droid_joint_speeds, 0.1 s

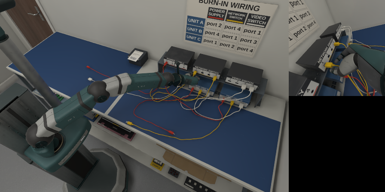R joints -55 64 49 8 82, 525 732 1016, -13 86 -49, 98 2 -21, 10, tips 15 29 125, 15 65 125, 6 43 71. Torso joints 632. Base. Camera 719 -40 1819, -38 49 -78, 86 50 -10

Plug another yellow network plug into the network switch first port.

[0.00, 0.01, -0.02, 0.01, 0.00, 0.92, -0.001, 0.030, 0.000, -0.001, -0.021, 0.001, 0.002, 0.001, 0.016, 0.000, 0.000, 0.000, 0.00]
